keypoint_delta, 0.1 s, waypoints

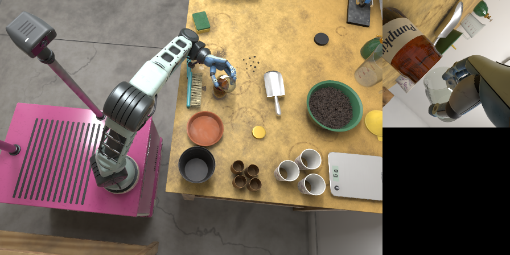R 127 900 476, 25 5 -97, 96 13 25, 48, tips 14 10 105, 18 70 105, 3 71 105, -11 69 102, -23 64 92. Camera 1030, 0 95 31, 100 0 0

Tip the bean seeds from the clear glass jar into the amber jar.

R512458484501565514475548502t501534491i499481497m500488498r500497500l500500500
